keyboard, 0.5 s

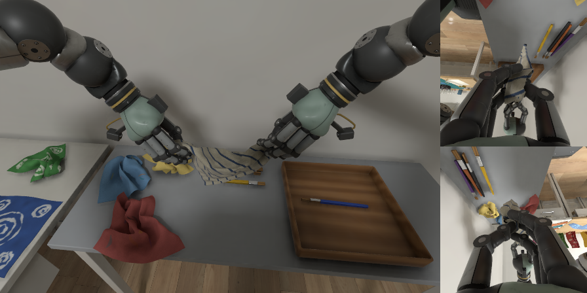R 108 298 345, -57 82 5, -9 0 -100, 0, tips 0 -4 143, 23 -1 144, 0 12 148, -23 -1 144. L -83 317 341, 57 82 -6, 10 0 99, 0, tips 0 5 145, 23 6 144, 0 -10 150, -23 5 144. Base. Camera 551, 0 65 76, 100 0 0

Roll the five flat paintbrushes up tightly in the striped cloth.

R> a11 f40 s2 i1 j6 L> d25 r85 w6 i1 j6
